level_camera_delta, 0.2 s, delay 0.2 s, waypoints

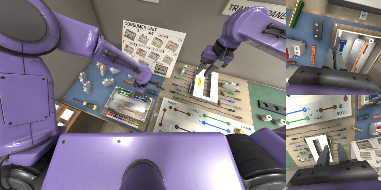R 291 369 305, 0 100 0, -93 0 35, 28. L -5 547 277, 0 100 0, -36 0 -93, 11. Base. Head 0 64. Camera 615, 0 90 44, 100 0 0

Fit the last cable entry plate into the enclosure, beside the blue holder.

R500499499500499500500 L500516500500500500490 B500500500
